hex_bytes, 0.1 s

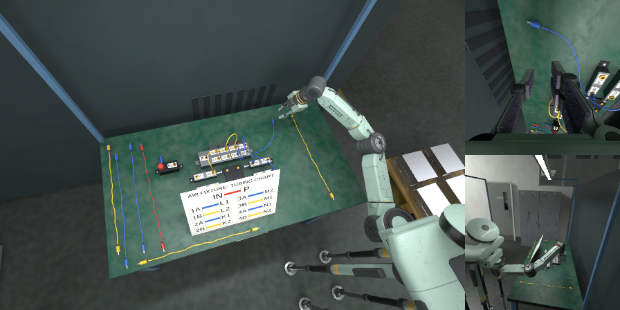R 331 977 711, -29 94 15, 30 24 -92, 27. Base. Camera 1189, 7 90 43, 100 -8 0

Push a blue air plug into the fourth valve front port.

8227BE8448037DF8E2C65800800800
